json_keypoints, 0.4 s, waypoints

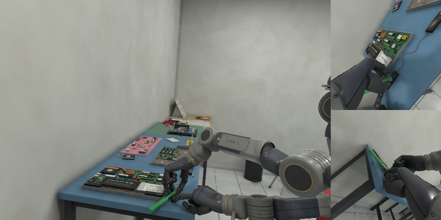R 506 -180 -13, 46 -44 -77, 78 -21 59, 0, tips 33 79 92, 29 109 122, 5 40 64, -10 37 59, -22 37 54. L 571 -223 26, 5 17 -98, -96 28 0, 6, tips 14 -34 125, 26 -53 124, 5 -57 125, -10 -43 56, -22 -42 51. Base. Camera 487 540 404, 17 -98 -11, -98 -18 7
{"right": {"points": [451.3, -126.7, 79.3, 498.5, -177.4, -19.2, 514.1, -181.7, -7.5], "thumb": [32.6, 79.1, 92.0], "index": [28.7, 109.5, 121.8], "middle": [5.4, 40.2, 64.0], "ring": [-10.1, 37.3, 58.9], "little": [-22.2, 37.5, 54.4]}, "left": {"points": [565.1, -243.7, 143.7, 558.3, -219.2, 25.7, 583.7, -226.6, 25.6], "thumb": [13.7, -33.7, 124.6], "index": [25.5, -53.2, 124.4], "middle": [5.2, -57.1, 125.3], "ring": [-10.1, -43.1, 55.9], "little": [-22.1, -42.1, 50.7]}, "base": [0.0, 0.0, 0.000]}

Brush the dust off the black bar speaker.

{"right": {"points": [451.5, -127.1, 72.0, 498.1, -177.5, -26.9, 513.9, -181.6, -15.3], "thumb": [34.4, 69.0, 101.5], "index": [28.8, 109.7, 121.1], "middle": [5.4, 40.2, 63.9], "ring": [-10.4, 37.9, 59.5], "little": [-21.6, 37.9, 54.2]}, "left": {"points": [566.0, -259.6, 157.1, 561.4, -237.2, 38.8, 580.5, -242.8, 38.7], "thumb": [21.2, -65.7, 110.6], "index": [20.4, -39.1, 118.1], "middle": [4.9, -43.7, 118.2], "ring": [-10.2, -43.3, 55.8], "little": [-21.5, -41.7, 51.0]}, "base": [-0.5, 0.5, 0.000]}
